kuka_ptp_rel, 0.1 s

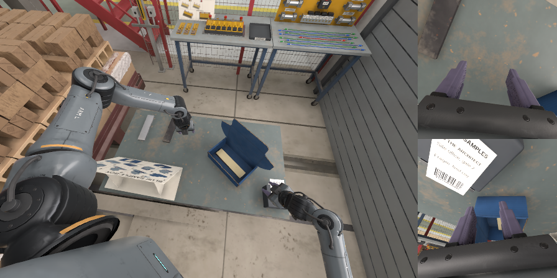R joints 29 31 -44 91 -60 -34 22, 501 -95 134, 26 41 -87, -97 13 -22, 40. L joints 82 58 -122 90 -48 -19 -12, 471 453 119, 18 19 -97, 73 -68 0, 68. Torso joints 629. Base. Head 41 62. Camera 208 43 893, 35 31 -88, 66 -75 0

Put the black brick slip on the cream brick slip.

L: PTP_REL {A1 0.12, A2 2.77, A3 -0.74, A4 -1.67, A5 2.47, A6 2.29, A7 -7.14}
